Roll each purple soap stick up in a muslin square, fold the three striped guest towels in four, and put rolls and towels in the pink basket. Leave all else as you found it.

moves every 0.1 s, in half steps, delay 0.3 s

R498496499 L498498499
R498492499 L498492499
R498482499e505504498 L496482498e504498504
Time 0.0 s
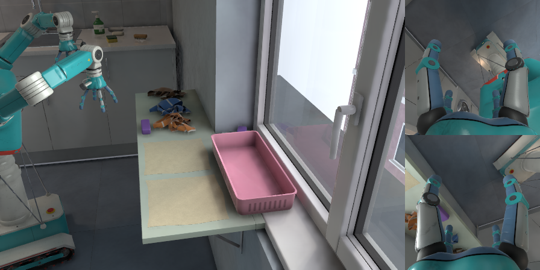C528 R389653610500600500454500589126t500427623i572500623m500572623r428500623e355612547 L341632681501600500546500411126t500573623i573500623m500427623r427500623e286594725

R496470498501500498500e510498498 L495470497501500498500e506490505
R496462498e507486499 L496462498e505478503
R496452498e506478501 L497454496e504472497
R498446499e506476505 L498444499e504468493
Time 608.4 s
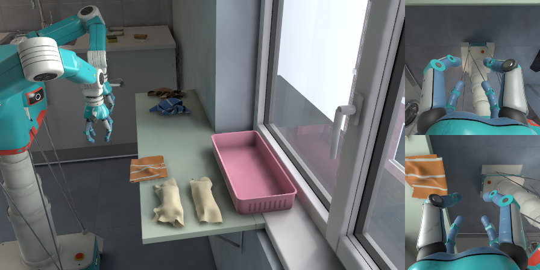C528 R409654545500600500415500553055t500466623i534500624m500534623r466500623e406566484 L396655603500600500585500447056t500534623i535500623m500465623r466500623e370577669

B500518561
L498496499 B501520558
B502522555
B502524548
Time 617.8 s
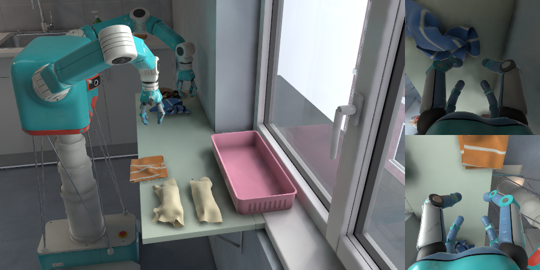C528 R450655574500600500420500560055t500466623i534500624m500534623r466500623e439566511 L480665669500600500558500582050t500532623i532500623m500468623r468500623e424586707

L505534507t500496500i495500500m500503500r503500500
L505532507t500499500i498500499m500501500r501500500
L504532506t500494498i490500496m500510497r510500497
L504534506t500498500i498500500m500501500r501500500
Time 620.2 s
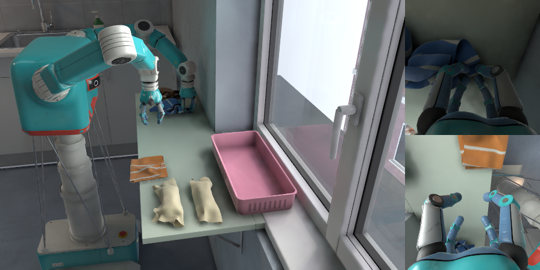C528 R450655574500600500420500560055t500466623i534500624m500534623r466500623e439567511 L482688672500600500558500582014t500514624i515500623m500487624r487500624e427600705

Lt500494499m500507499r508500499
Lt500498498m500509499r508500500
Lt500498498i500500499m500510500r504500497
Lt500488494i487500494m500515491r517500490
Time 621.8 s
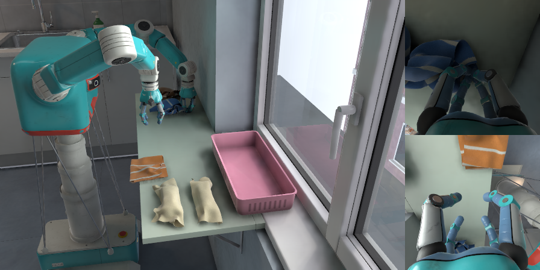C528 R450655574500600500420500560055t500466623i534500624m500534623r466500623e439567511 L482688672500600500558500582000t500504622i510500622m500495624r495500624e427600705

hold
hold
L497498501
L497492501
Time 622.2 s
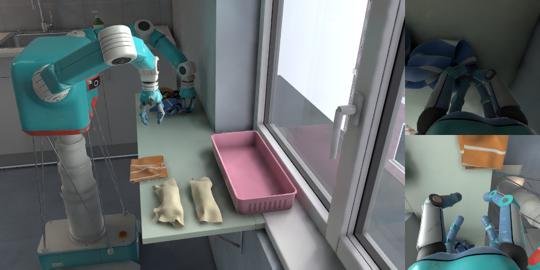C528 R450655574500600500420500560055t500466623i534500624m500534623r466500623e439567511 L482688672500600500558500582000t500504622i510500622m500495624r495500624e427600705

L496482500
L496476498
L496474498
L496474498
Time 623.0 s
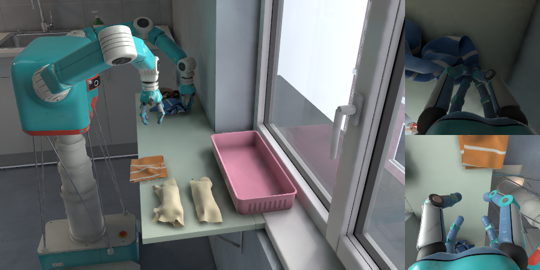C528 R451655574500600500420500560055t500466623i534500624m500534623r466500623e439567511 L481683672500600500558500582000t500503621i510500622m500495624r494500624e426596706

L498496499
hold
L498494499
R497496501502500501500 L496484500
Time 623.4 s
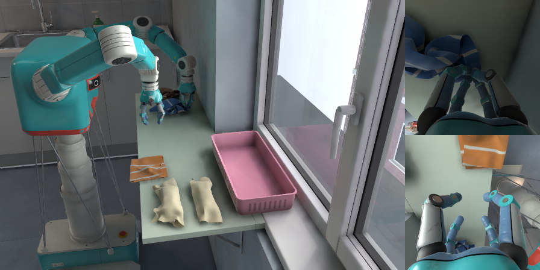C528 R451655574500600500420500560055t500466623i534500624m500534623r466500623e439567511 L481682672500600500558500582000t500503621i510500622m500495624r494500624e426595707

R497494501504500500500 L491472500
R497494501507498499500 L489458499
R496494503509498500500 L487450498
R498492504510498503500 L487446500
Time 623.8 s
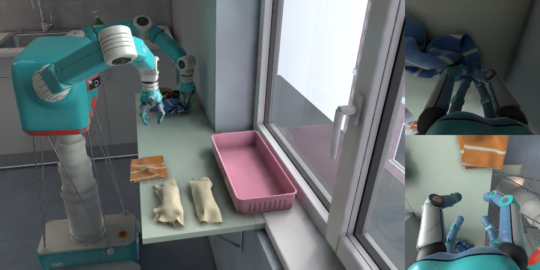C528 R450654574499600501420499560055t500466623i534500624m500534623r466500623e438567510 L481680672500600500558500582000t500503621i510500622m500495624r494500624e426593707

R498492504510498503500 L485446499
R498492504511498501500 L485444499
R498492504511498501500 L485446499
R498492504509498500500 L485446499
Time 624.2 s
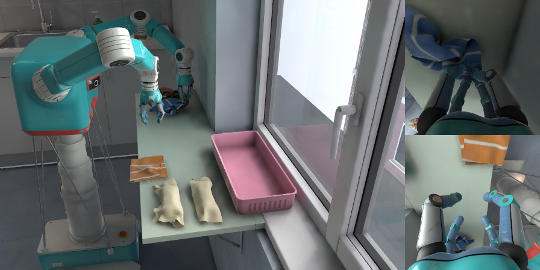C528 R450653575498600508419494559055t500466623i534500624m500534623r466500623e437568507 L478669672500600500558500582000t500503621i510500622m500495624r494500624e423586710

R499492506509498500500 L484446496
R499490506513500502500 L481446493
R499490506514500503500 L479448492
R499492506513500502500 L478450491
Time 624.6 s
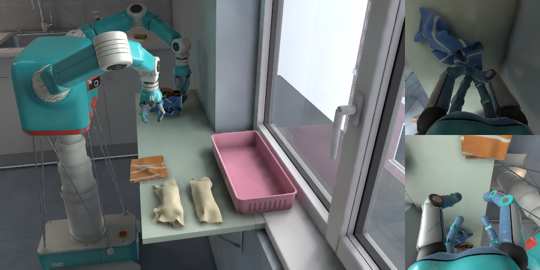C528 R450652576498599515418489557055t500466623i534500624m500534623r466500623e436569503 L475657672501600500558500582000t500503621i510500622m500495624r494500624e419579712

R498492508513500502500 L478450491
R500492509514500503500 L476450490
R500490509514500503500 L475450488
R500490509513500502500 L477450488
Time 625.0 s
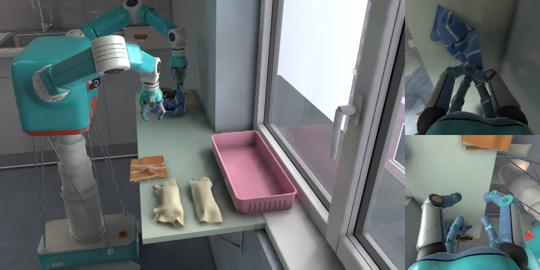C528 R451651578496597525419483556055t500466623i534500624m500534623r466500623e435571500 L471647670501600500558500582000t500503621i510500622m500495624r494500624e416573714

R500492509513500502500e496504489 L476450490
R500492509514500503500e496506489 L476450490
R502492510514500503500 L477450488501500503500
R501490512514500503500 L477448488
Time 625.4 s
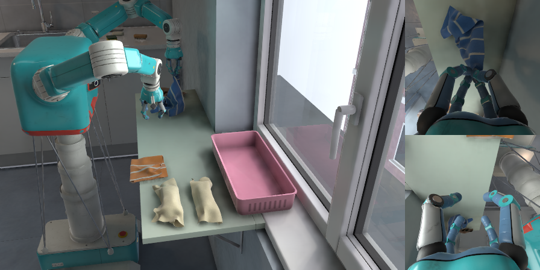C528 R451649580494594535419476553055t500466623i534500624m500534623r466500623e434573497 L466636667501600500558500582000t500503621i510500622m500495624r494500624e412567714

R501490512514500503500 L477450488
R500490513514500503500 L477450488500504500500
R502490514514500503500 L478450487500508500500
R502490514517500502500 L477450484500514500500e485476495
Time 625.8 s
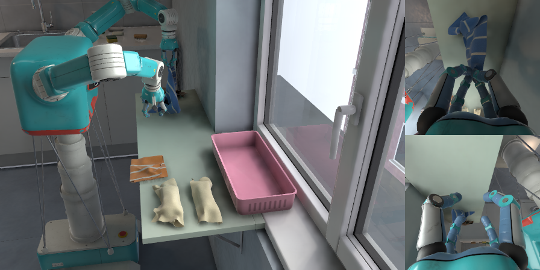C528 R451648583492589544420468550055t500466623i534500624m500534623r466500623e434576494 L461625665500600500558500582000t500503621i510500622m500495624r494500624e408562714

R504490515519500503500 L477452484500520500500e486478493
R504490515519500503500 L478452482500524500500e487482494
R504490518519500503500 L479452483500524500500
R504490520519500503500 L479450480500524500500
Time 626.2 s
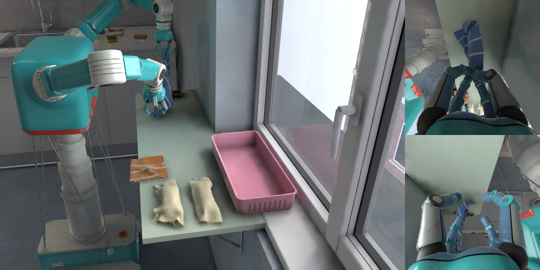C528 R452646586491583555420461546055t500466623i534500624m500534623r466500623e433579492 L456615662500600500564500577000t500503621i510500622m500495624r494500624e405557713

R503490517519500503500 L478452482500524500500
R504488518519500503500 L478450482500524500500
R504490518518500504500 L479452483500522500500
R502492514514500503500 L484462487500516500500
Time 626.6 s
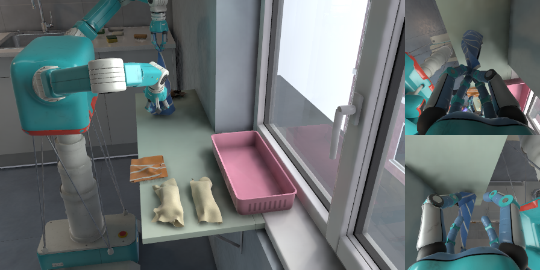C528 R453644590489575565421454541055t500466623i534500624m500534623r466500623e434583491 L452606658500600500576500565000t500503621i510500622m500495624r494500624e404554712

R502494510511500501500 L487474489500512500500
L492486494
R499496502 L496494498500502500500
hold
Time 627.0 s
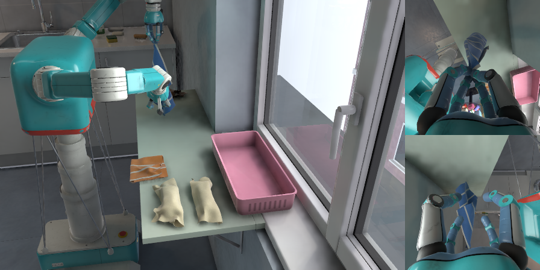C528 R454642594487565575422447534055t500466623i534500624m500534623r466500623e435589489 L447596655500600500586500551000t500503621i510500622m500495624r494500624e402551710

hold
hold
hold
hold
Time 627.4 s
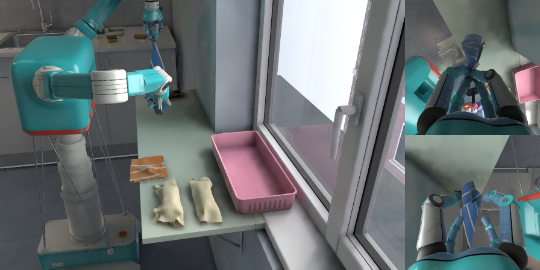C528 R455642595487564575422446533055t500466623i534500624m500534623r466500623e435589489 L447595654500600500587500549000t500503621i510500622m500495624r494500624e402551710

hold
hold
hold
hold
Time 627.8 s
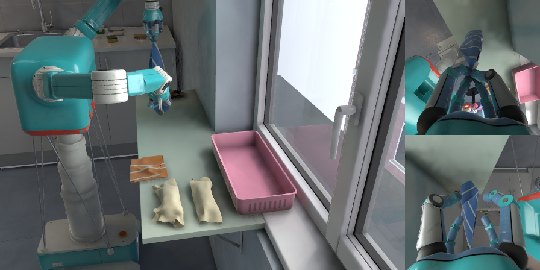C528 R455642595487564575422446533055t500466623i534500624m500534623r466500623e435589489 L447595654500600500587500550000t500503621i510500622m500495624r494500624e402551710

hold
hold
hold
hold
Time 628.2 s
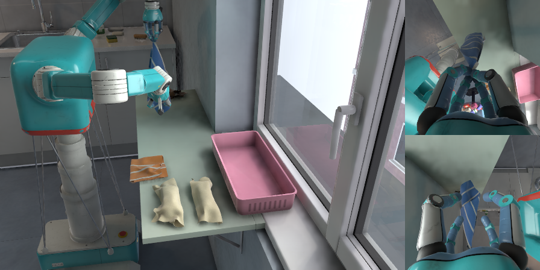C528 R455642595487564575422446533055t500466623i534500624m500534623r466500623e435589489 L447595654500600500587500550000t500503621i510500622m500495624r494500624e402551710

hold
hold
hold
hold
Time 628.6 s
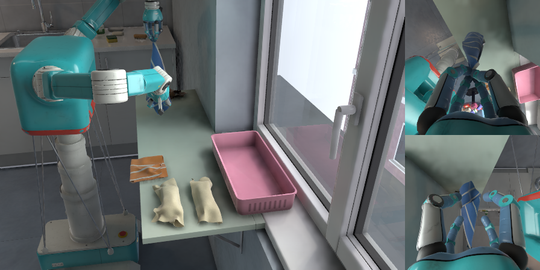C528 R455642595487564575422446533055t500466623i534500624m500534623r466500623e435589489 L447595654500600500587500550000t500503621i510500622m500495624r494500624e402551710

hold
hold
hold
hold
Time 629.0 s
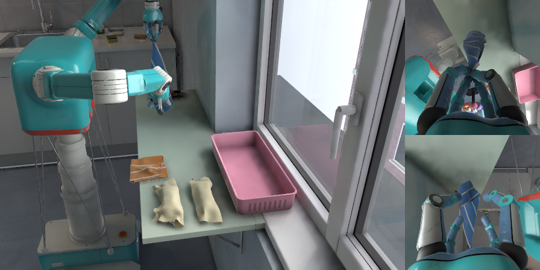C528 R455642595487564575422446533055t500466623i534500624m500534623r466500623e435589489 L447595654500600500587500550000t500503621i510500622m500495624r494500624e402551710

hold
hold
hold
hold
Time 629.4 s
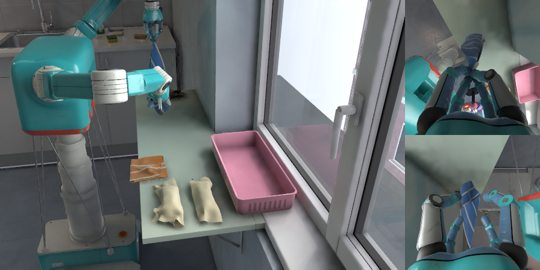C528 R455642595487564575422446533055t500466623i534500624m500534623r466500623e435589489 L447595654500600500587500550000t500503621i510500622m500495624r494500624e402551710

hold
hold
hold
hold
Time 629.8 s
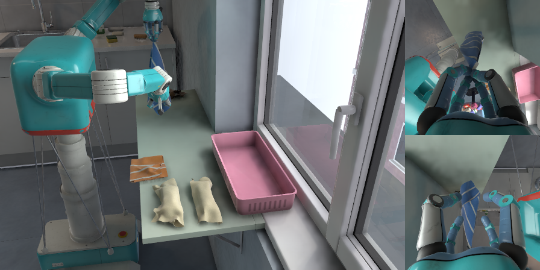C528 R455642595487564575422446533055t500466623i534500624m500534623r466500623e435589489 L447595654500600500587500550000t500503621i510500622m500495624r494500624e402551710

hold
hold
hold
hold
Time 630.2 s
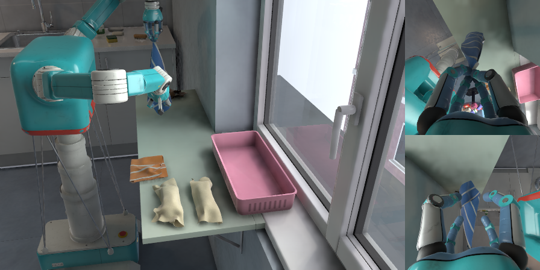C528 R455642595487564575422446533055t500466623i534500624m500534623r466500623e435589489 L447595654500600500587500550000t500503621i510500622m500495624r494500624e402551710

hold
hold
hold
hold
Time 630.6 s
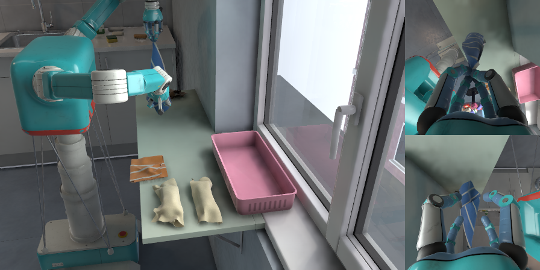C528 R455642595487564575422446533055t500466623i534500624m500534623r466500623e435589489 L447595654500600500587500550000t500503621i510500622m500495624r494500624e402551710

hold
hold
hold
hold
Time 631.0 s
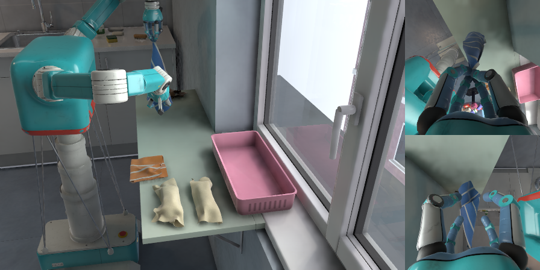C528 R455642595487564575422446533055t500466623i534500624m500534623r466500623e435589489 L447595654500600500587500550000t500503621i510500622m500495624r494500624e402551710

hold
hold
hold
hold
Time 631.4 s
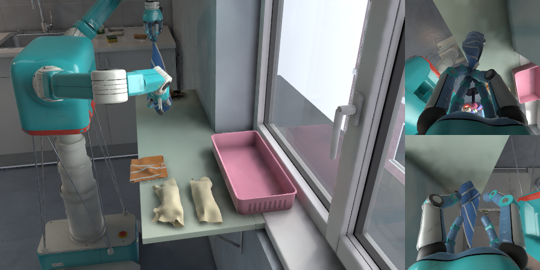C528 R455642595487564575422446533055t500466623i534500624m500534623r466500623e435589489 L447595654500600500587500550000t500503621i510500622m500495624r494500624e402551710

hold
hold
hold
hold
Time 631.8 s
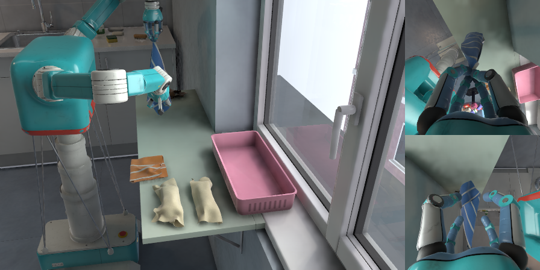C528 R455642595487564575422446533055t500466623i534500624m500534623r466500623e435589489 L447595654500600500587500550000t500503621i510500622m500495624r494500624e402551710

hold
hold
hold
hold
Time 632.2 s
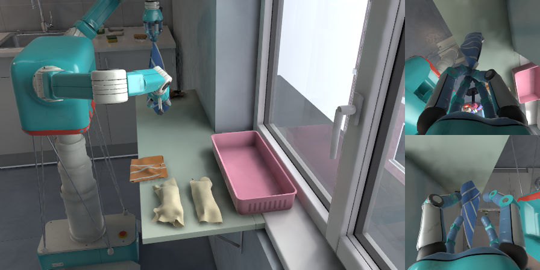C528 R455642595487564575422446533055t500466623i534500624m500534623r466500623e435589489 L447595654500600500587500550000t500503621i510500622m500495624r494500624e402551710

hold
hold
hold
hold
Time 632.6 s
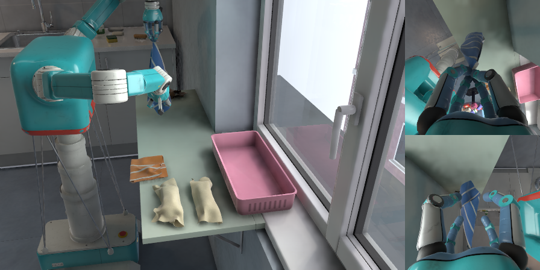C528 R455642595487564575422446533055t500466623i534500624m500534623r466500623e435589489 L447595654500600500587500550000t500503621i510500622m500495624r494500624e402551710

hold
hold
hold
hold
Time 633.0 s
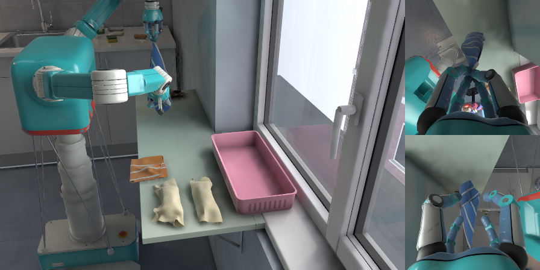C528 R455642595487564575422446533055t500466623i534500624m500534623r466500623e435589489 L447595654500600500587500550000t500503621i510500622m500495624r494500624e402551710

R498498490497500501500 L501496489500506500500
R499498479494500499500e490486493 L504496475500514500500
R502498470492500498500 L504498462500522500500
R502500465490500497500 L505498453500526500500
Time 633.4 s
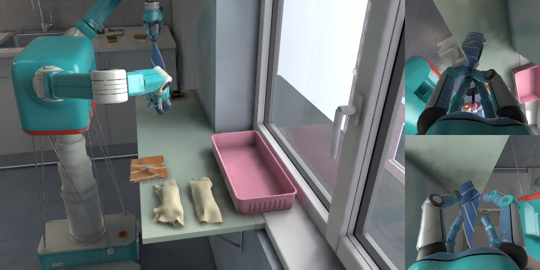C528 R455642595487565575423446533055t500466623i534500624m500534623r466500623e434589489 L447595654500600500587500549000t500503621i510500622m500495624r494500624e403551709

R501500462490500497500 L507498450498528499500
R502500461489500499500 L507498450498528499500
R504500462487500498500 L507498450500528500500
R504498462488500496500 L507496450500528500500
